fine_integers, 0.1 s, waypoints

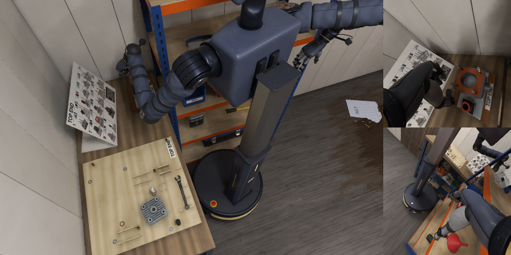R 17 -466 242, 0 0 -100, 13 99 0, 96, tips 15 -12 123, 21 106 124, 4 106 125, -13 107 122, -28 104 102. L 573 287 209, -3 -8 -100, -88 -47 6, 19, tips 17 -23 106, 17 -70 108, 6 -44 74, -10 -40 66, -21 -40 60. Base. Camera -428 561 1135, 46 -30 -83, -59 -81 -4
1700,-46613,24165,-2068,-31327,-51,9600,1497,-1198,12308,2110,10568,12423,397,10621,12529,-1253,10671,12162,-2811,10439,10221,57316,28698,20934,26308,-15667,222,1868,1665,-2338,10628,1680,-7028,10782,628,-4384,7418,-965,-4027,6578,-2117,-3956,5951,0,0,0

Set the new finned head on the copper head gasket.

1708,-46620,24206,-2000,-31332,-67,9600,1493,-1193,12310,2112,10562,12425,393,10616,12531,-1256,10666,12164,-2812,10435,10223,54873,30385,19926,27494,-13569,189,1870,1631,-2344,10612,1648,-7029,10773,629,-4399,7350,-969,-4026,6579,-2184,-3945,5877,0,6,4
